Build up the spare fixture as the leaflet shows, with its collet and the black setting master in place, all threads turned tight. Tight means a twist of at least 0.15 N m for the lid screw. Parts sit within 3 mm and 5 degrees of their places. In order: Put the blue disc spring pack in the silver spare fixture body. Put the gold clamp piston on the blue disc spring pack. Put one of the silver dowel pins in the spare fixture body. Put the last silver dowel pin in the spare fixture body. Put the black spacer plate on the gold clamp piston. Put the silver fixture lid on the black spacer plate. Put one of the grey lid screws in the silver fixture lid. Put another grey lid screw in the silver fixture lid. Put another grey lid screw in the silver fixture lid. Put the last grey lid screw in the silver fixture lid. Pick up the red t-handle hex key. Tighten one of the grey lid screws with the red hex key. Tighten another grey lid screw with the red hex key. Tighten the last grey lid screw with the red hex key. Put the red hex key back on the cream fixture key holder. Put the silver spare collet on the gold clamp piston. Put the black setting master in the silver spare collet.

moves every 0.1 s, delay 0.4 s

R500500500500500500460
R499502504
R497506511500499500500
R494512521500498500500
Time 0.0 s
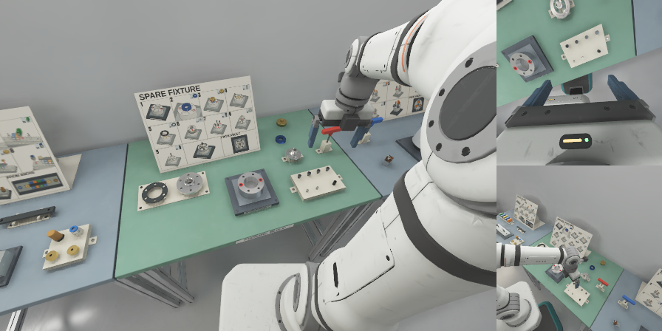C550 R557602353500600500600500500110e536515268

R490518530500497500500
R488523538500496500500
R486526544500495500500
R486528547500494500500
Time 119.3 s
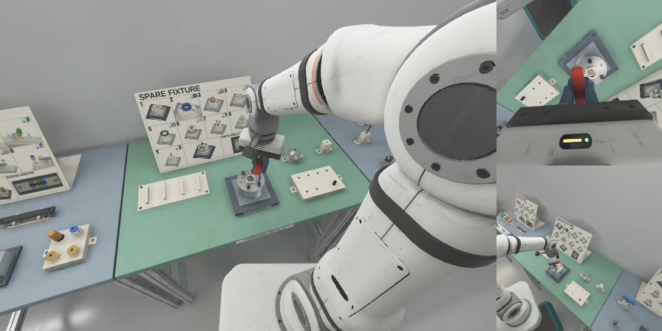C550 R507621347500600500405500530017e532515271

R500500500500557500500
R500500501500557500500
R500500501499556499500
R500500501499556499500
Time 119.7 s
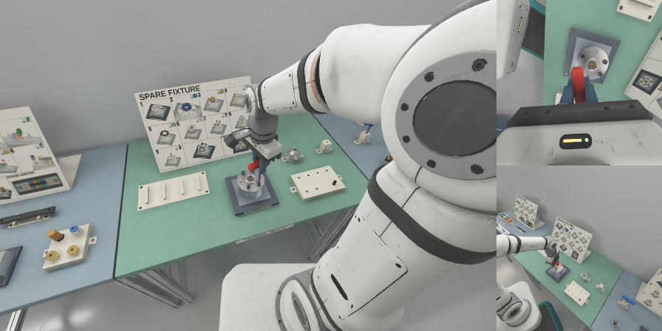C550 R507621347500600500450500587017e532515272

R500500501500557500500
R501500500500557500500
R501500500500557500500
R501500500500557500500
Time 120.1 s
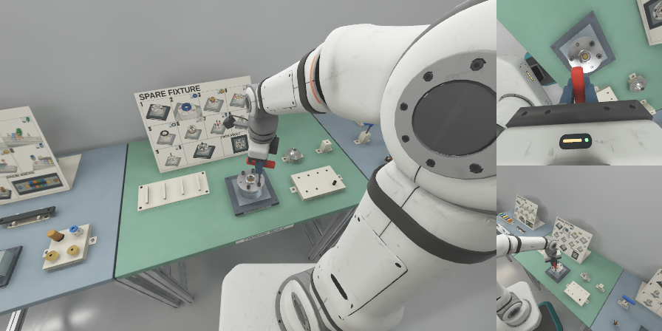C550 R507621347500600500531500595017e532515272

R501500500500557500500
R501500500499556500500
R501500500499556500500
R501500500500557499500
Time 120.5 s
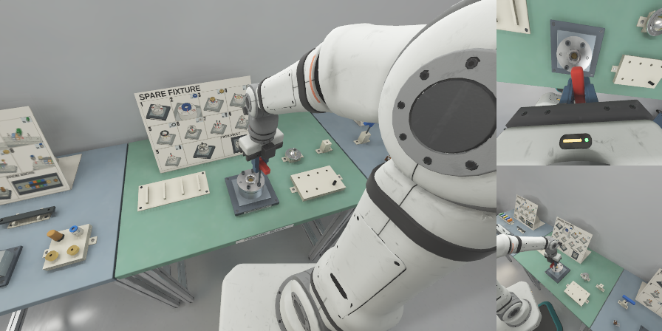C550 R507621348500600500592500540017e532515272

R500500499500557499500
R501500499500557500500
R501500499500556500500
R500500499500556500500
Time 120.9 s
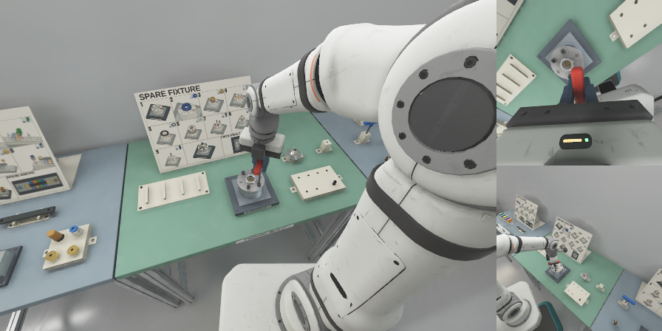C550 R507621348500600500591500459017e532515272

R500500499500557499500
R500500499500557500500
R500500499500557500500
R500500499500557500500
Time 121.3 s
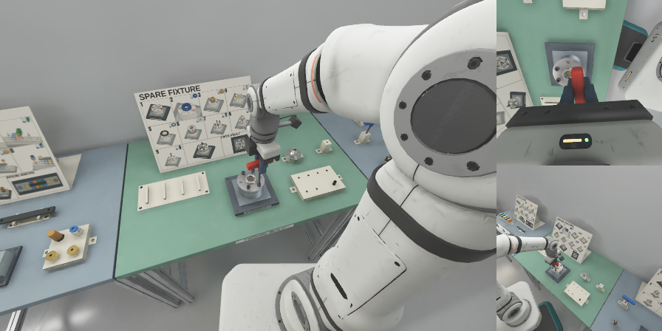C550 R508621347500600500531500405017e532515272

R499500499500553499500
R500497499500533500500
R500494500500508500500
R500494500500477500500
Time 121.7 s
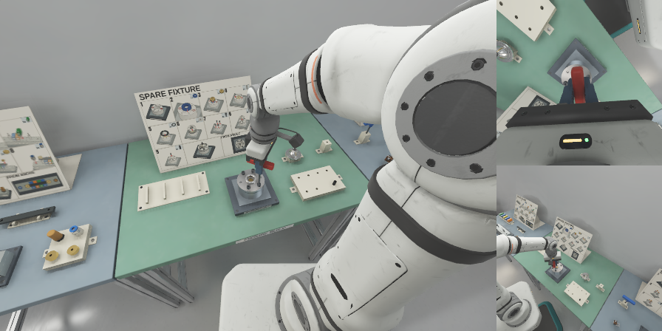C550 R508621347500600500450500414017e532515272

R500498501500453500500
R501500501500442500500
R501500501500440500500
R500499501500440501500
